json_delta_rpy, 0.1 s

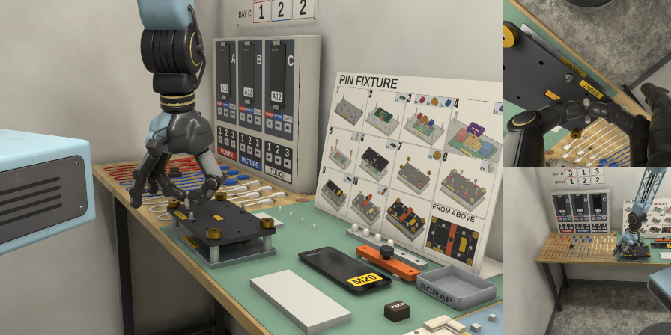R 557 81 76, 16 6 -99, -14 99 3, 4, tips 0 -16 158, 30 95 176, 0 12 161, -30 96 176. Base. Camera -136 -481 350, 83 51 -23, 52 -85 0

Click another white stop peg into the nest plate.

{"arm": {"position": {"x": -2.0, "y": -0.4, "z": -2.0}, "rotation": {"roll": -0.4, "pitch": -0.2, "yaw": -0.3}, "grip": 0.00, "thumb": {"thumb_x": 0.0, "thumb_y": 4.0, "thumb_z": -2.0}, "middle": {"middle_x": 0.0, "middle_y": -5.0, "middle_z": -4.0}}}
